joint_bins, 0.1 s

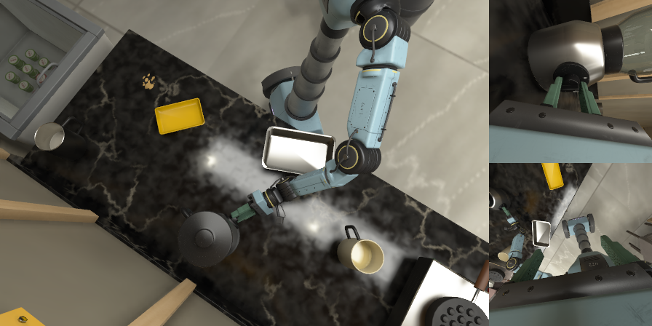R joints 148 -14 -111 38 -28 115 -125, 350 69 702, 0 0 -100, 0 -100 0, 110. L joints 40 64 -96 66 -64 -46 49, 494 590 87, 94 26 -21, 30 -39 87, 33. Torso joints 487. Camera 467 641 1199, -4 -21 -98, -98 21 -1

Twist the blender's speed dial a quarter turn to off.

128 128 128 128 128 128 128 255 126 126 129 125 125 125 142 1 128
